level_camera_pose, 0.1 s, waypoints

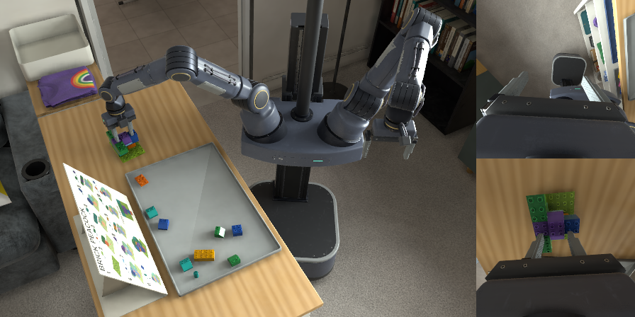R -446 1261 1242, 0 100 0, 82 0 57, 48. L 425 1038 936, 0 100 0, -100 0 7, 110. Base. Camera 1348, -1 75 66, 100 1 0
R388815561500600500582500557048 L606759484500600500400500507110 B500500500

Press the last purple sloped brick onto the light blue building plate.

R392812555500600500583500555048
